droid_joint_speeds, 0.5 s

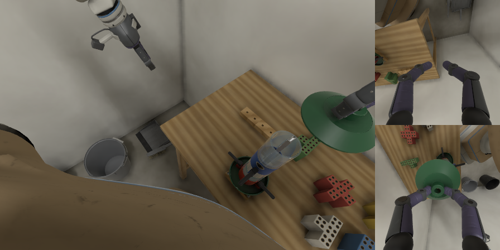R joints 148 19 -104 114 -67 47 54, 303 -130 394, 8 6 -99, -71 70 -2, 21, tips 0 -19 145, 0 18 146. L joints 121 55 -116 113 -63 9 20, 424 301 232, 26 -22 -94, 64 77 0, 21, tips 0 19 146, 0 -19 146. Torso joints 560. Base. Head 23 60. Camera 79 28 592, 46 20 -87, 39 -92 0

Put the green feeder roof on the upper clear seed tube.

[-0.15, -0.13, 0.13, 0.16, 0.11, -0.19, 0.35, 0.96, 0.000, 0.000, 0.000, 0.000, 0.000, 0.000, 0.00, 0.00, 0.00, 0.00, 0.00, 0.00, 0.01, 0.83, 0.000, 0.000, 0.000, 0.000, 0.000, 0.000, 0.000, 0.000, 0.000, 0.000, 0.00, 0.00]
